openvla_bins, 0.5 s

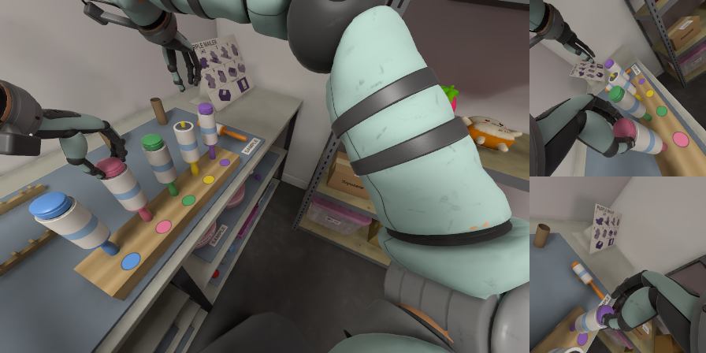R -185 -223 427, -8 66 75, 34 -69 64, 27, tips 12 19 105, 18 59 105, 4 59 105. L -270 -21 309, -10 69 72, -16 70 -69, 30, tips 14 -18 104, 18 -60 105, 3 -60 105. Base. Head -29 37. Camera 1303, 10 -68 -73

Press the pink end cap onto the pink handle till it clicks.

128 128 128 128 128 128 86 128 128 128 128 128 128 128 128 128 129 125 124 128 128 128 46 128 130 129 129 127 129 127 127 128 128 128 128 128 128
